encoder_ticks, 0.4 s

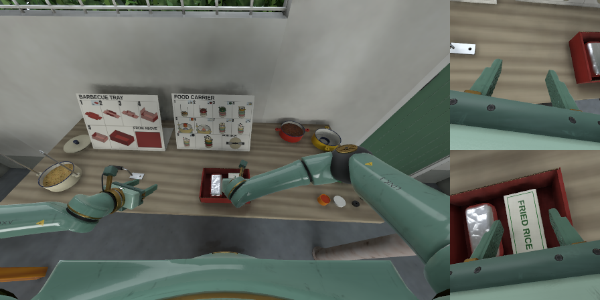R joints 67 15 -116 99 46 -89 -42, 423 -47 73, 58 -1 -82, -2 -100 0, 72. L joints 74 78 -124 131 0 -49 -74, 366 301 159, 68 -18 -71, -27 -96 -1, 68. Torso joints 412. Base. Head 0 52. Camera 118 0 682, 62 0 -78, 0 -100 0
2810,2222,727,3174,2568,1037,1567,72,2886,2935,636,3536,2046,1491,1206,68,412,0,0,2048,2048,2634

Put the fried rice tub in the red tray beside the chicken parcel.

2878,2356,725,3400,2617,929,1618,72,2886,2935,636,3536,2046,1491,1206,68,412,0,0,2048,2049,2634
